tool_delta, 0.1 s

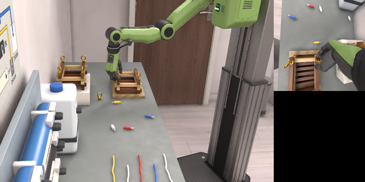R -64 661 1559, 28 80 52, -36 59 -72, 25, tips 15 27 124, 24 66 126, 6 67 125, -10 40 66. Base. Camera 784, 2 43 90, 100 -5 0

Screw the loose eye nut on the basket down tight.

R498500500t500500500i500500500m499500500r500500500 B500500500
